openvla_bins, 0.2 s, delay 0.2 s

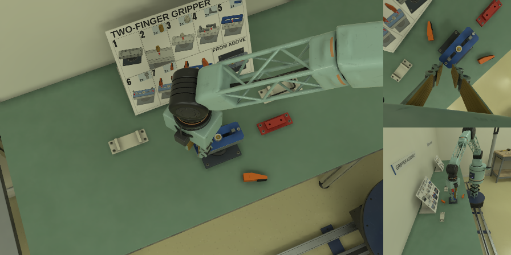R 14 54 1197, 5 37 93, 84 49 -24, 32. Base. Camera 1244, -1 -37 -93

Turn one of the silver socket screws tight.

128 129 130 128 128 128 46 128 128 128
